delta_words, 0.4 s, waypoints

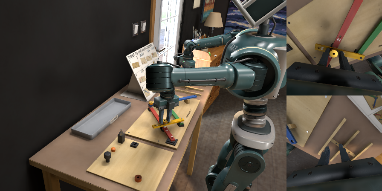R 301 544 1456, 0 100 0, -45 0 89, 30. L 128 582 967, 0 100 1, 88 0 48, 31. Base. Camera 642, 2 43 90, 100 -4 0

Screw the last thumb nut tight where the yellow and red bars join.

L near 1 ccw 57 B500500500
